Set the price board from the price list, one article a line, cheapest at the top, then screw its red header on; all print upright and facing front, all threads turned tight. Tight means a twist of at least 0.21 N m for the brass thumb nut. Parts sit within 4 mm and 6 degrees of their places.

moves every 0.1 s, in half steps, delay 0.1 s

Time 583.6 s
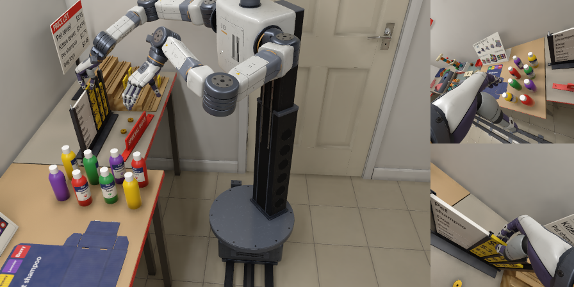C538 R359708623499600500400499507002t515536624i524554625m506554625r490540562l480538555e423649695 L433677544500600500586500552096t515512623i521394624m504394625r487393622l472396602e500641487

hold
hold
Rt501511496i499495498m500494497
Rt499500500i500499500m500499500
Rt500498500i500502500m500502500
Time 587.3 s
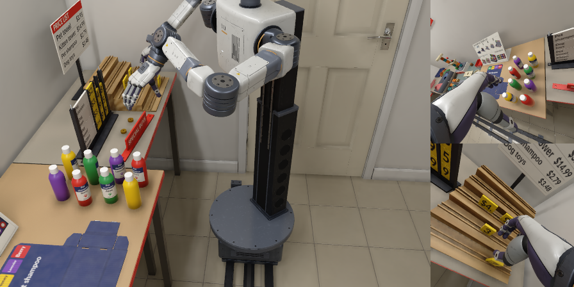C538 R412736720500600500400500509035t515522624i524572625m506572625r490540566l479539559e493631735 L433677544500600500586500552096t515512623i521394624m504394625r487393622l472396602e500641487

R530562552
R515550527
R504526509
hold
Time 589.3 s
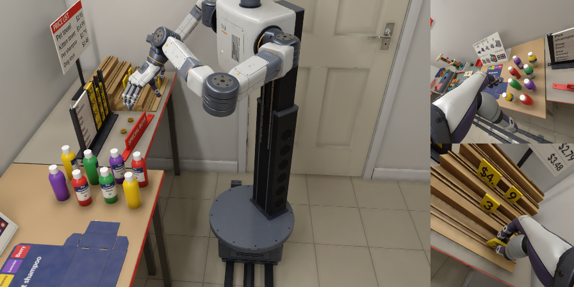C538 R417755729501600500400501510005t515533625i524554626m507553626r490540566l479539559e496646735 L433677544500600500586500552096t515512623i521394624m504394625r487393622l472396602e500641487

R500502500t503525490i498489495m499492494l501500497
Rr500500497
Ri497488495m499490495r500500497l501501497
Rl501499498
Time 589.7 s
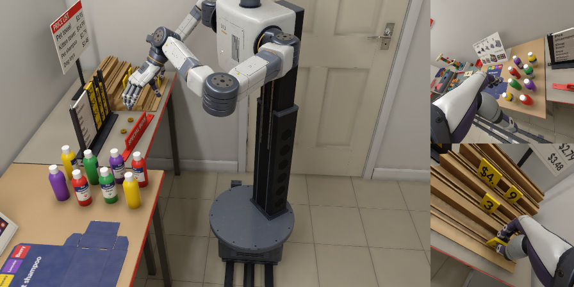C538 R417755729501600500400501510003t515536624i525553626m506554625r491540562l479539556e496646735 L433677544500600500586500552096t515512623i521394624m504394625r487393622l472396602e500641487

Ri496488495
hold
hold
hold
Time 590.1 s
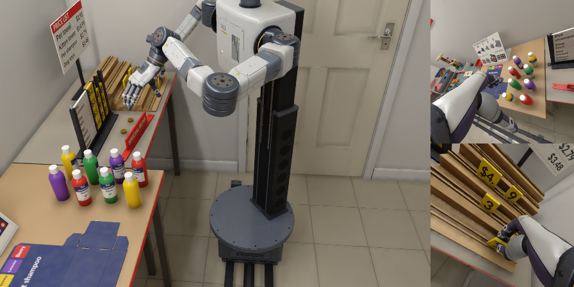C538 R417755729501600500400501510003t515536624i524554626m506554625r491540561l480538555e496646735 L433677544500600500586500552096t515512623i521394624m504394625r487393622l472396602e500641487

hold
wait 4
R500468500
R497436495
R483412473
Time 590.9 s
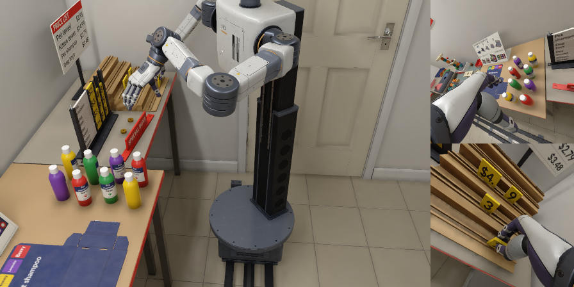C538 R417753729501600500400501510003t515536624i524554626m506554625r491540561l480538555e496644735 L433677544500600500586500552096t515512623i521394624m504394625r487393622l472396602e500641487

R471412450502500501500
R455420427504500501500
R448432416506500500500
R444438409
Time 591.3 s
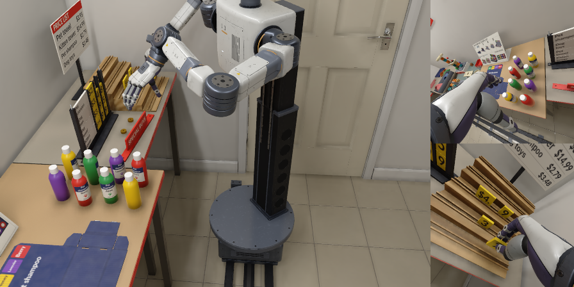C538 R412736721500600502400500510003t515536624i523554626m506554625r491540561l480538555e494632735 L433677544500600500586500552096t515512623i521394624m504394625r487393622l472396602e500641487

R445440411504500501500e460502498
R445440411506500500500e454512497
R447440410506500500500
R447440410506500500500
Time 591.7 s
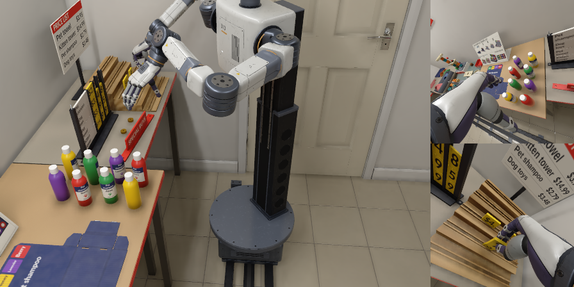C538 R401724703500600506400499510002t515536624i523554626m506554625r491540561l480538555e486631735 L433677544500600500586500552096t515512623i521394624m504394625r487393622l472396602e500641487

R444440409
R442440409504500501500
R444438409506500500500
R444438409506500500500
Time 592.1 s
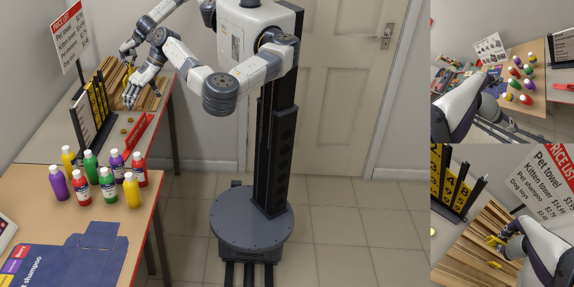C538 R390712686500600509400499510002t515536624i523554626m506554625r491540561l480538555e472634732 L433677544500600500586500552096t515512623i521394624m504394625r487393622l472396602e500641487

R445438411506500500500
R445440411
R445440411504500501500
R445440411506500500500
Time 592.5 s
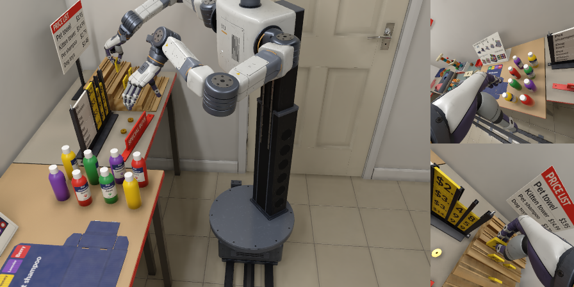C538 R379699668499599513401498510002t515536624i523554626m506554625r491540561l480538555e454639725 L433677544500600500586500552096t515512623i521394624m504394625r487393622l472396602e500641487

R446444408506500500500
R443460405506500500500e406508421
R444482407506500500500
R449502418506500500500
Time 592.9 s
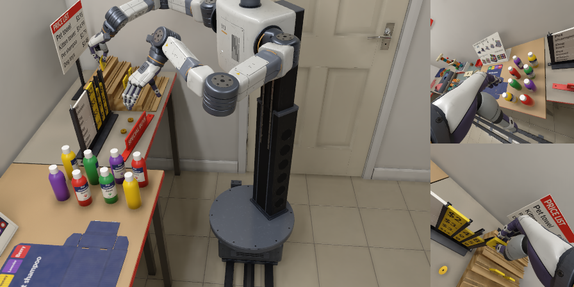C538 R368689650499599517401498510002t515536624i523554626m506554625r491540561l480538555e436642711 L433677544500600500586500552096t515512623i521394624m504394625r487393622l472396602e500641487

R461516436
R479514464
R493506487
hold
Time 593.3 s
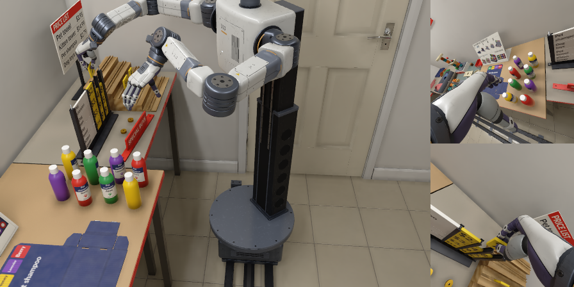C538 R360690636500598520400498510002t515536624i523554626m506554625r491540561l480538555e425644698 L433677543500600500586500552096t515512623i521394624m504394625r487393622l472396602e500641487

hold
hold
R500504500
R500506500498500499500
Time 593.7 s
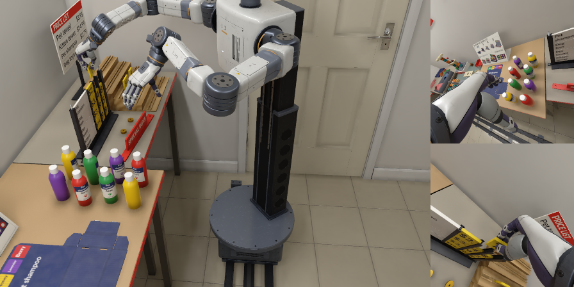C538 R360690636499598520401497510002t515536624i523554626m506554625r491540561l480538555e425644698 L433677544500600500586500552096t515512623i521394624m504394625r487393622l472396602e500641487

R502510500
R502512500
R501516498
R500514498
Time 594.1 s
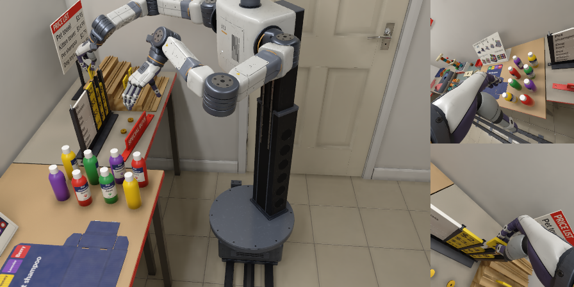C538 R360692636500598519401498510002t515536624i523554626m506554625r491540561l480538555e425644699 L433677544500600500586500552096t515512623i521394624m504394625r487393622l472396602e500641487

R499508494
R498504492498500499500
R500502500486500501500
R501504512476500502500
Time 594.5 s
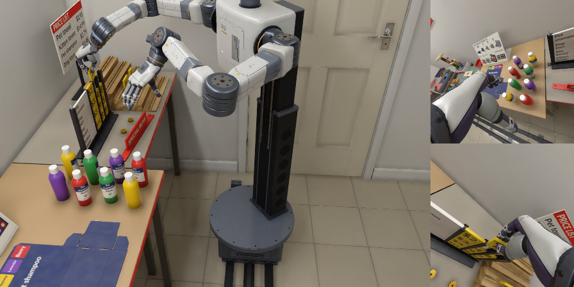C538 R360694635500598518400498510002t515536624i523554626m506554625r491540561l480538555e425645698 L433677544500600500586500552096t515512623i521394624m504394625r487393622l472396602e500641487

R503506520470500503500
R502512518472500503500
R501526512
R501542504494500500500
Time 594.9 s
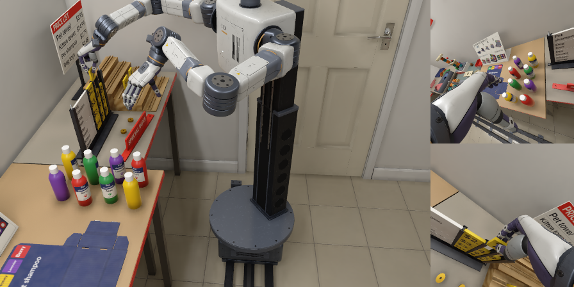C538 R361695637498600501401498510002t515536624i523554626m506554625r491540561l480538555e430645706 L433677544500600500586500552096t515512623i521394624m504394625r487393622l472396602e500641487

R500556500
R500562500
R500542500
R500518502
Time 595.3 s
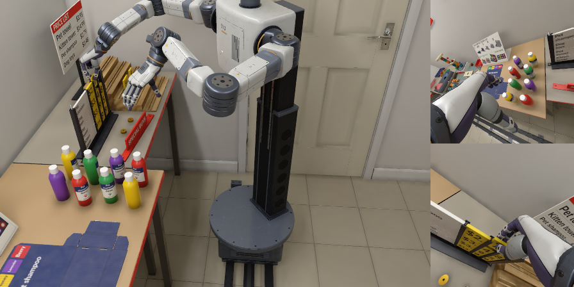C538 R361705638499600498401499510002t515537624i523554626m506554625r491540561l480538555e431647706 L433677543500600500586500552096t515512623i521394624m504394625r487393622l472396602e500641487

hold
hold
hold
Rt501511497i499494498m500495498l499500500
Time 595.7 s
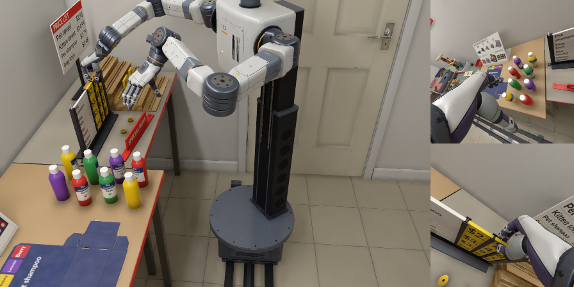C538 R361708638499600498401499510002t515537624i523554626m506554625r491540561l480538555e431648706 L433677544500600500586500552096t515512623i521394624m504394625r487393622l472396602e500641487

Rt500501500i500500501m500499500l500500501
Rt500498500i500502500m500502500l501500500
Rt500496500i500505500m500504500l501500500
Rt500490499i500513498m500511499r500500501l500500501
Rt500485500i500517499m500516500r500500502l500501503
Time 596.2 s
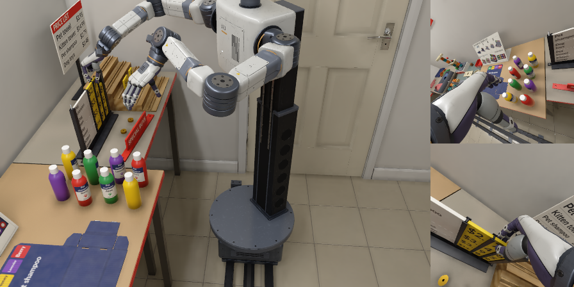C538 R361708638498600498401499510008t515534624i524556626m506557625r491540561l480538555e431648706 L433677544500600500586500552096t515512623i521394624m504394625r487393622l472396602e500641487

Rt500490500i500512499m500512500
Rt500496500r500500502l500501503
Ri500501500r499500502
hold
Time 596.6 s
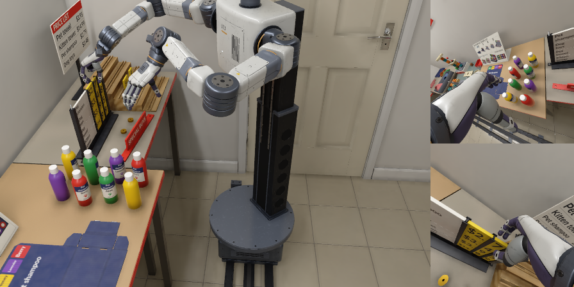C538 R361708638499600498401499510035t515522624i524572625m506572625r491540563l479539558e431648706 L433677544500600500586500552096t515512623i521394624m504394625r487393622l472396602e500641487

R500482500m501500500r500500502l500500501
R500452500
R505432519
R513432552
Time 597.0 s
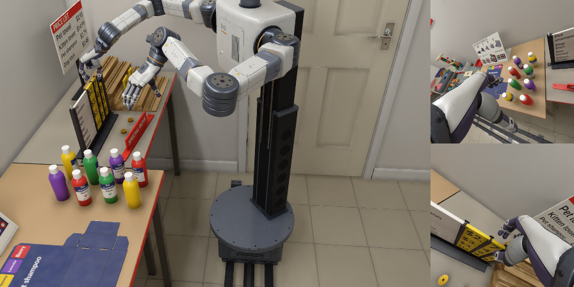C538 R361702638498600498401499510035t515522624i524572625m507572625r490540565l479539560e432647707 L433677544500600500586500552096t515512623i521394624m504394625r487393622l472396602e500641487

R522450587
R527472609
R529496616
R527510617502500500500
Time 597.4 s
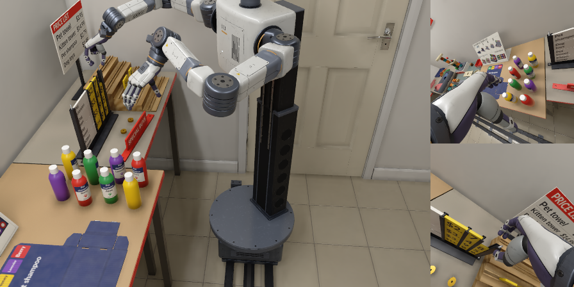C538 R365693655498600498401499510035t515522624i524572625m507572625r491540566l479539560e442642717 L433677544500600500586500552096t515512623i521394624m504394625r487393622l472396602e500641487

R526526611
R527542607501500498500e572486542
R526556603e566488531
R523560601
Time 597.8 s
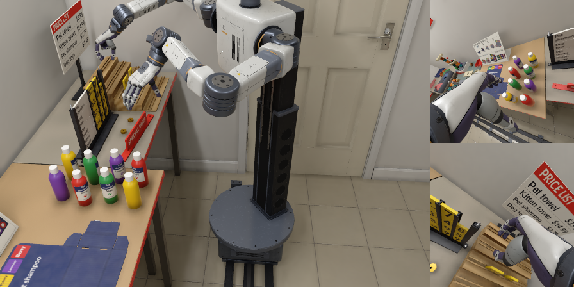C538 R370699677499600499401499510035t515522624i524572625m507572625r491540566l479539560e458638727 L433677544500600500586500552096t515512623i521394624m504394625r487393622l472396602e500641487

R524562605
R526560603
R526560603502500500500
R525560601
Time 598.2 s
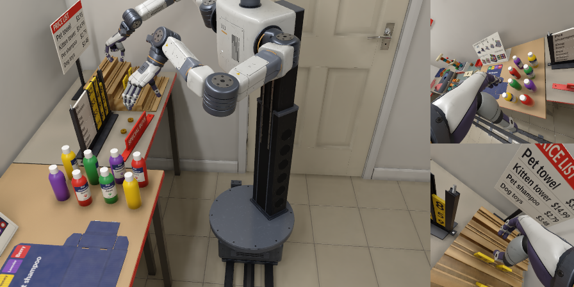C538 R375712698500600499401500510035t515522624i524572625m507572625r491540566l479539560e468635731 L433677544500600500586500552096t515512623i521394624m504394625r487393622l472396602e500641487

R523560601
R525560599e516498504
R521562585
R514562556
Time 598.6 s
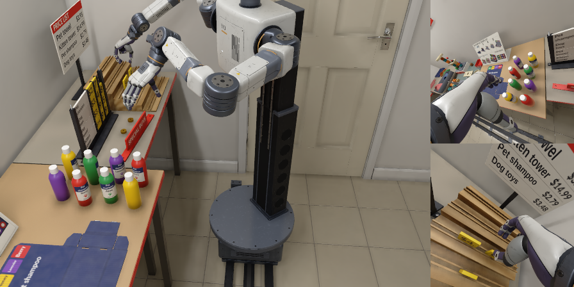C538 R380724718500600500401500510035t515522624i524572625m507572625r491540566l479539560e473633732 L433677544500600500586500552096t515512623i521394624m504394625r487393622l472396602e500641487

R507550529
R500526510
hold
hold
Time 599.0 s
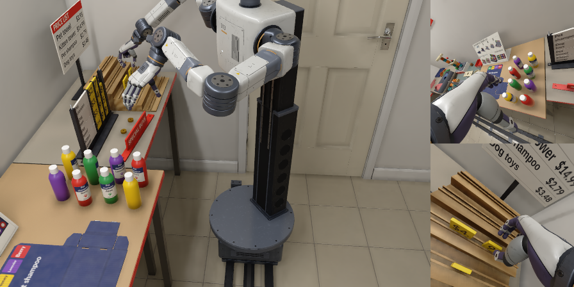C538 R381732724500600500401500510035t515522624i524572625m507572625r491540566l479539560e471634732 L433677544500600500586500552096t515512623i521394624m504394625r487393622l472396602e500641487

hold
R501510498t500504500i500496500m500495500
R501524498
R501534498t500504500i500496500m500495500
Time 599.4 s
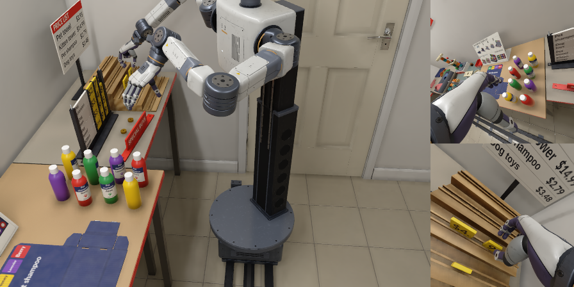C538 R382733723500600500401500510031t515524624i524570625m507569625r491540566l479539560e470634732 L433677544500600500586500552096t515512623i521394624m504394625r487393622l472396602e500641487

R500534500t500503500i500496500m500495500
R500528500t500503500i500496500m500495500
R500520500t500503500i500496500m500495500
Rt500503500i500496500m500495500
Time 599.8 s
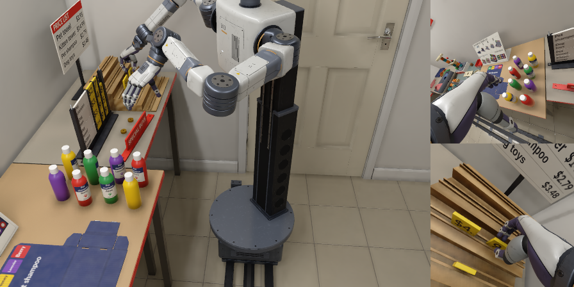C538 R382739723500600500401500510021t515528624i524565625m507563625r491540566l479539560e467636731 L433677544500600500586500552096t515512623i521394624m504394625r487393622l472396602e500641487

Rt500503500i500496500m500495500
R500500500t500504500i500495500m500494500
Rt500499500i500495500m500494500
Ri500495500m500494500
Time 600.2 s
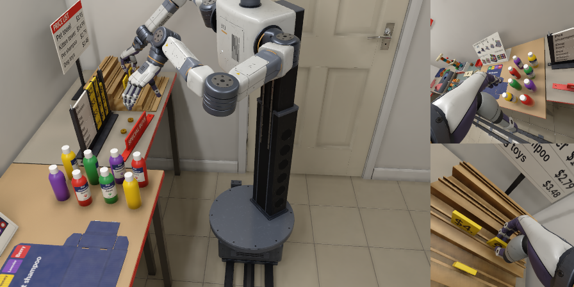C538 R382740723500600500401500510011t515531624i524560625m507556626r491540566l479539560e467637731 L433677544500600500586500552096t515512623i521394624m504394625r487393622l472396602e500641487

Rt500497500i500495500m500495500
Ri500495500
Ri500495500
Rt500506499i499498499m499497498
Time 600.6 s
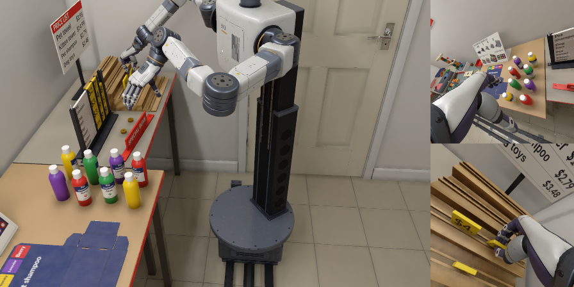C538 R382740723500600500401500510009t515528624i524554626m507551626r491540566l479539560e467637731 L433677544500600500586500552096t515512623i521394624m504394625r487393622l472396602e500641487

Rt501515496i498496497m499493496r500501498l500500498
Rt502522493i498493496m499490494r500500497
Rt502521493m499489494l501500497
Ri498492497m498488493r500500497
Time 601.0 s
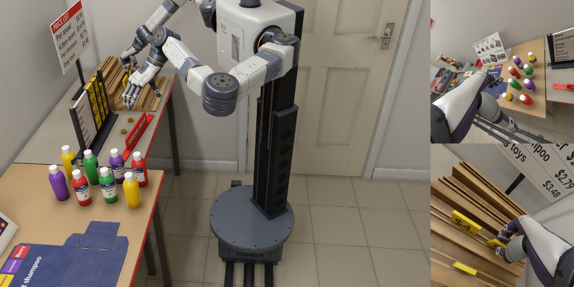C538 R382740723500600500401500510003t515532623i523551624m508550625r491540563l479539558e467637731 L433677544500600500586500552096t515512623i521394624m504394625r487393622l472396602e500641487

Rt501520493r500500497l501501497
Rm497487493
Rt503520493r499500497l500500498
Rl500500498
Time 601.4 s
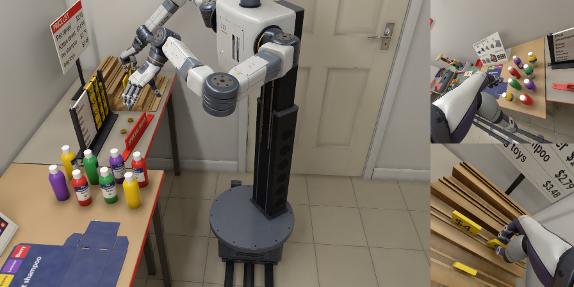C538 R381740723500600500401500510003t515532624i522551624m507550625r491540560l479540555e467637731 L433677544500600500586500552096t515512623i521394624m504394625r487393622l472396602e500641487

hold
Rt501521493i499493497r500501498l501498501
Rm497490495
hold
Rl501500500
